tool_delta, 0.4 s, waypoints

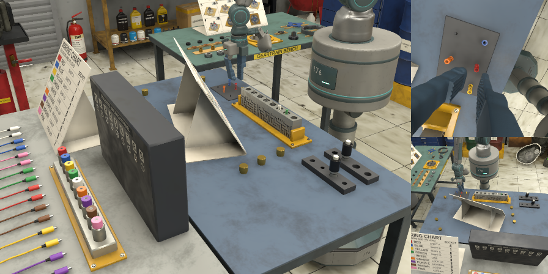R 123 662 1638, 2 100 -1, 88 -1 48, 22. Base. Camera 726, -1 50 87, 100 2 0

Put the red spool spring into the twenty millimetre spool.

R504500505500501500500 B500500500
